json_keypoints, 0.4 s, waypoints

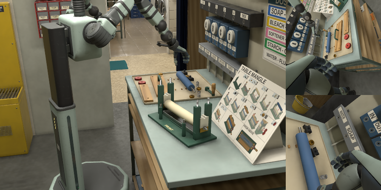R 578 -209 1014, 2 -12 -99, 100 10 1, 53, tips 13 7 105, 17 72 105, 3 72 105, -11 72 102. L 347 314 1109, 19 10 -98, -41 91 2, 40, tips 12 -13 105, 18 -66 105, 3 -66 106, -11 -66 102. Base. Camera -569 -1811 1605, 45 81 -38, 87 -49 -3
{"right": {"points": [575.2, -195.1, 1133.3, 541.5, -212.6, 1013.9, 613.7, -205.6, 1014.5], "thumb": [12.6, 6.7, 105.0], "index": [17.4, 71.9, 105.3], "middle": [3.3, 71.9, 105.5], "ring": [-10.5, 72.2, 102.2]}, "left": {"points": [324.6, 301.2, 1225.9, 335.1, 341.0, 1109.2, 359.8, 286.0, 1108.2], "thumb": [12.4, -13.0, 104.7], "index": [17.6, -65.6, 105.4], "middle": [3.1, -66.3, 105.6], "ring": [-10.7, -66.0, 101.9]}, "base": [0.0, 0.0, 0.000]}

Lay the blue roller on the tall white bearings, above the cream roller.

{"right": {"points": [619.3, -202.8, 1079.2, 585.4, -190.5, 959.1, 653.8, -214.7, 959.3], "thumb": [12.7, 7.2, 105.0], "index": [17.4, 71.4, 105.3], "middle": [3.3, 71.6, 105.5], "ring": [-10.5, 72.3, 102.2]}, "left": {"points": [324.7, 301.8, 1225.5, 334.9, 342.1, 1108.8, 360.2, 285.9, 1107.9], "thumb": [11.9, -13.2, 104.7], "index": [17.6, -65.9, 105.3], "middle": [3.0, -66.6, 105.6], "ring": [-10.7, -66.3, 101.9]}}
